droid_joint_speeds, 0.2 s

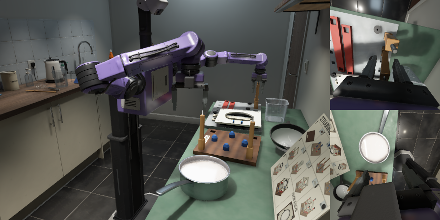R joints 154 72 50 112 66 131 -118, 410 -345 303, 0 0 -100, -96 -29 0, 94. L joints 106 52 53 34 -32 -103 -75, 565 610 143, 0 0 -100, 100 9 0, 46. Torso joints 765. Base. Camera 684 -1131 578, -40 86 -32, 91 42 -2

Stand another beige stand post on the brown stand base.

[0.00, -0.01, 0.00, 0.00, 0.00, 0.00, 0.00, 0.00, -0.01, -0.01, 0.00, -0.02, 0.01, 0.00, -0.01, 0.51, 0.000, 0.000, 0.000, 0.00]
